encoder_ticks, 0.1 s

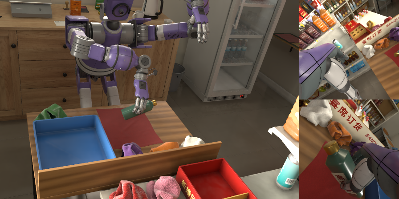R joints 134 12 -103 96 -118 88 -90, 561 15 107, 0 -18 -98, 99 -12 2, 41, tips 15 18 124, 20 75 125, 3 75 125, -13 73 122. L joints 149 60 -56 97 88 -115 35, 448 312 435, 0 0 -100, -100 0 0, 96, tips 15 12 123, 21 -106 124, 4 -106 125, -13 -107 122. Torso joints 337. Base. Camera 1686 -533 927, -75 40 -52, 38 91 16
3569,2179,873,3138,702,3053,1026,41,15,18,124,20,75,125,3,75,125,-13,73,122,3745,2734,1410,3152,3045,736,2444,96,15,12,123,21,-106,124,4,-106,125,-13,-107,122,337,0,0,2048

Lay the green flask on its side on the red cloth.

3571,2158,838,3141,701,3087,995,27,17,61,107,20,49,117,4,62,121,-12,66,121,3745,2734,1411,3153,3045,736,2443,96,15,12,123,21,-106,124,4,-106,125,-13,-107,122,337,0,0,2048
